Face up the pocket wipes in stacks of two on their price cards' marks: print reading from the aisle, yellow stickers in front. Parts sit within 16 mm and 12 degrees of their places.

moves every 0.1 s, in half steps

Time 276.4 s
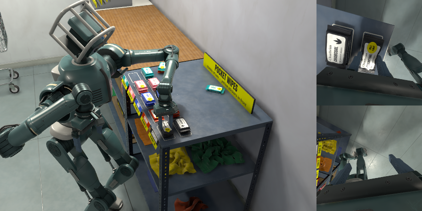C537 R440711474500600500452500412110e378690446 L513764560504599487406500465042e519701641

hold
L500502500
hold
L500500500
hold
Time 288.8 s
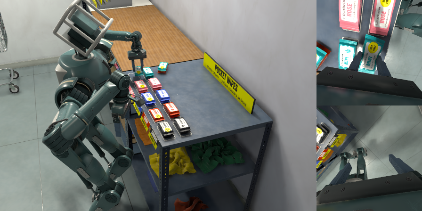C537 R469711499500600500483500401110e419689452 L468756692504599487405500470042e392706713

B499502514
B499502514
B499502512
B499501508
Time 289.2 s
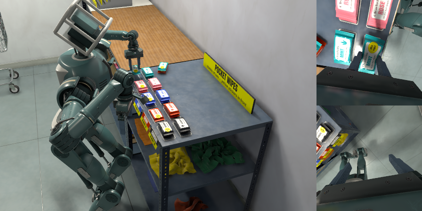C537 R472711502500600500488500401110e425689453 L463756695505599487406500466042e387706714

hold
hold
hold
hold
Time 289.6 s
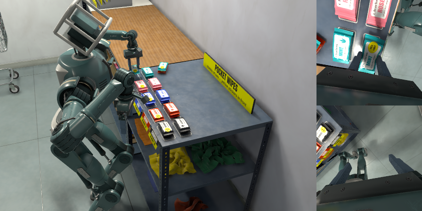C537 R473711502500600500488500401110e425689453 L462756696505599487406500466042e386706714

L500512500
L500522500
L498522500
L500518502
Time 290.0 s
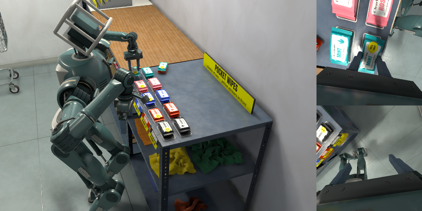C537 R473711502500600500488500401110e425689453 L462760696505599487406500466042e386706714

hold
L500502500
hold
L500500500500498500500
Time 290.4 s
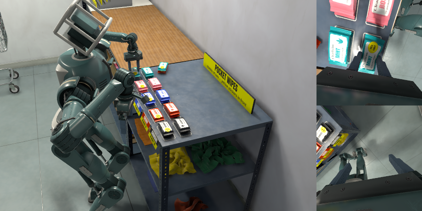C537 R473711502500600500488500401110e425689453 L462761696505599487406500466042e386706714

hold
hold
L498522502
L498542502
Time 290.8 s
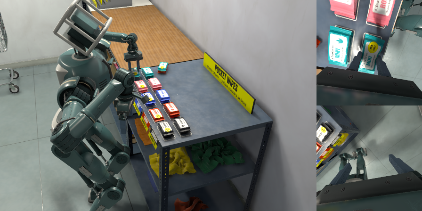C537 R473711502500600500488500401110e425689453 L462761696505599487406500465042e386706714

L500542502e498504500
L500528500502500500500
L500512500
hold
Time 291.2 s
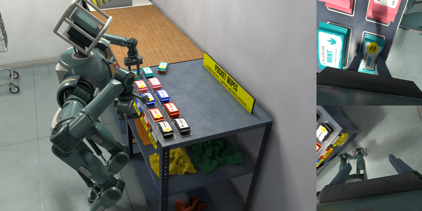C537 R473711502500600500488500401110e425689453 L462769696505599487406500465042e386706714

L500500500
hold
L500500500500500500531
hold
L500498500
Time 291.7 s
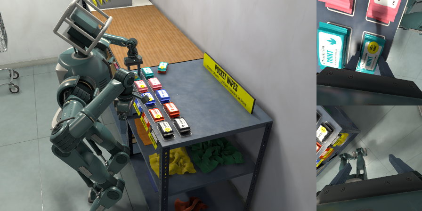C537 R473711502500600500488500401110e425689453 L462769696505599487406500465057e386706714

hold
L500494500
L500478500
L504460502
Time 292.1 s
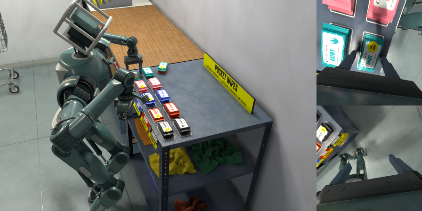C537 R473711502500600500488500401110e425689453 L462766696505599487406500465073e386706714

L521444511500506500500
L543436524502514500500
L570456538506524502500e576498530
L591482551508530502500e600492532
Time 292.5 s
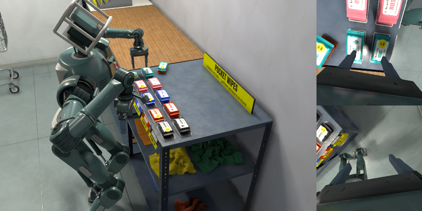C537 R473711502500600500488500401110e425689453 L474755703503599490403500478073e395705717

L597498557510532501500e604488524
L599500555510532501500
L599500555510532499500
L597502557510532499500
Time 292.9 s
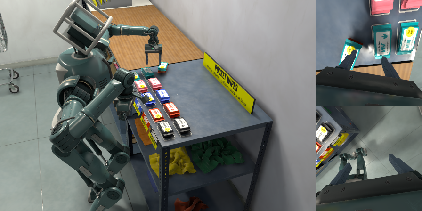C537 R473711502500600500488500401110e425689453 L495755714500600495400500502073e418702722

L587502551508528498500
L572504542508524498500
L546504527506516498500
L521506513
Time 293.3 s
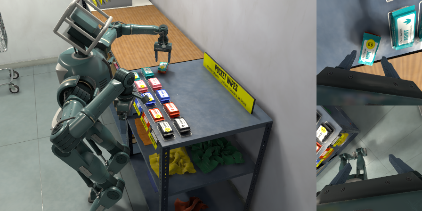C537 R473711502500600500488500401110e425689453 L508756722500600499401500517073e433700720

hold
hold
hold
L502526500502500500500
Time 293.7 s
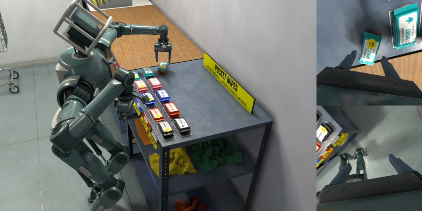C537 R473711502500600500488500401110e425689453 L509757722500600500401500517073e434700720

L504548500
L502546500
L500528500
L500512500
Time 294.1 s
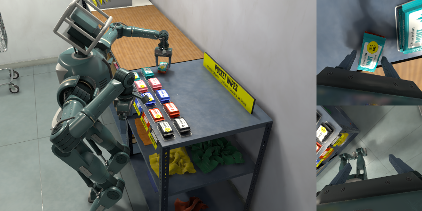C537 R473711502500600500488500401110e425689453 L509765722500600500401500517073e435701720

L500504500
hold
hold
L500498500500500500470
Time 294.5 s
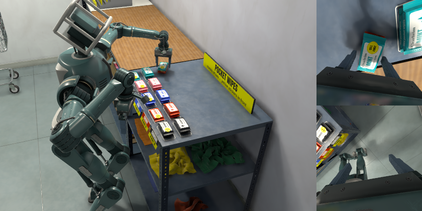C537 R473711502500600500488500401110e425689453 L509765722500600500401500517071e435701720

L500496500
hold
L500498500
L500498500
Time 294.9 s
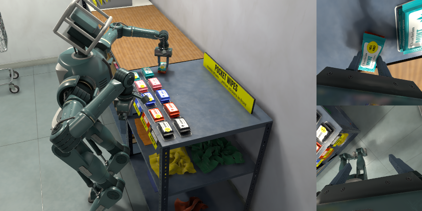C537 R473711502500600500488500401110e425689453 L509765722500600500401500517043e435701720

L500494498
L496480496
L485464491500496500500
L454458475500484500500
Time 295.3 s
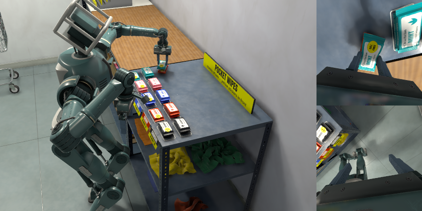C537 R473711502500600500488500401110e425689453 L508761721500600500401500516043e433701720

L421462456500474500500
L399478446498468500500
L386492438498464500500e396514496
L382500435498462502500e393522488
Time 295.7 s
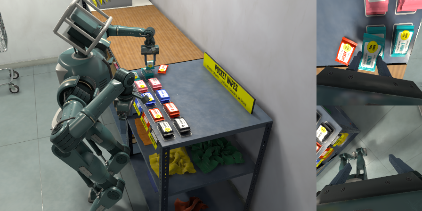C537 R473711502500600500488500401110e425689453 L487755710501600501400501493043e413702721

L384502434498464502500e397518482
L395504442498468502500e405508477
L411506451498472502500e418508475
L446504469498482502500
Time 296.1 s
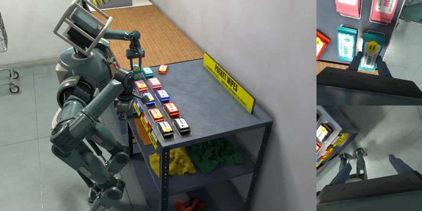C537 R473711502500600500488500401110e425689453 L465756698501600501405501469043e392705716

L477504487498492500500
L494506496
hold
L500500500
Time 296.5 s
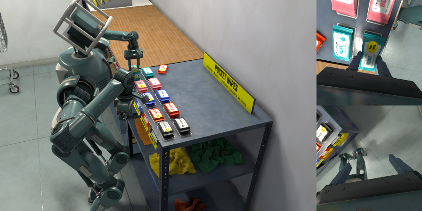C537 R473711502500600500488500401110e425689453 L462756696501600500406501466043e389705715

hold
L500504500
L498524504500500502500
L498544506
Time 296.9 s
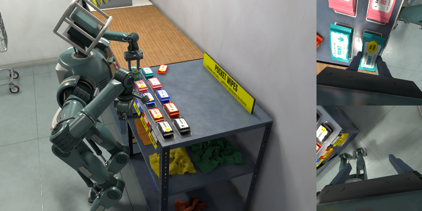C537 R473711502500600500488500401110e425689453 L462760697500600500406500466043e390705715

L498542504
L498528502
L500512500
L500504500500498500500
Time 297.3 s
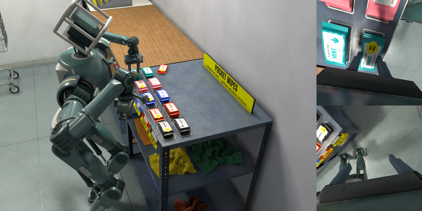C537 R473711502500600500488500401110e425689453 L462765697500600500406500466043e390704715

hold
hold
L500498500500500500530
hold
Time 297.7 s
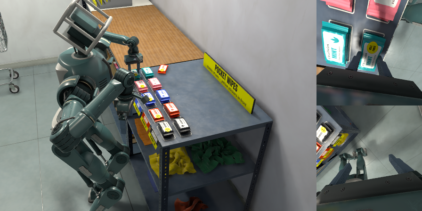C537 R473711502500600500488500401110e425689453 L462765697500600500406500465045e390704715

L500498500
L500494500
L500480500e498512498
L504468502500502500500e500512500
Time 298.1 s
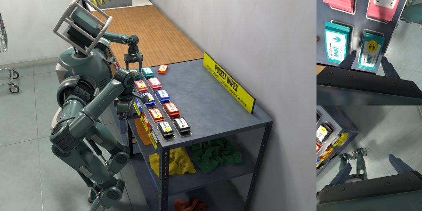C537 R473711502500600500488500401110e425689453 L462762697500600500406500465073e389705715

L523470511500508500500
L543478524500514500500
L570488538500524500500
L591496547500530500500
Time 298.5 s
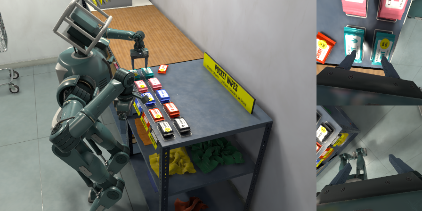C537 R473711502500600500488500401110e425688453 L473758703500600500402499478073e398704718

L601500552500534498500
L601500552500534498500
L599500553502534498500
L599502553502534498500
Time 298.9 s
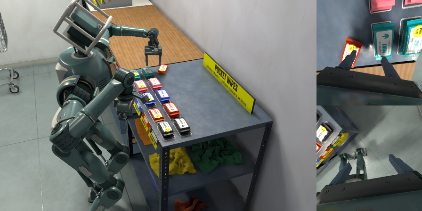C537 R473711502500600500488500401110e425688453 L493758713500600499400500501073e418701722

L589508547502530500500
L574514538502524500500
L547516523502516498500
L519514511
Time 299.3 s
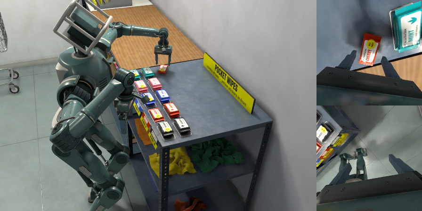C537 R473711502500600500488500401110e425688453 L509761721500600499402500519073e434700720

L504508504
L500504502500500500500
L500502500
hold
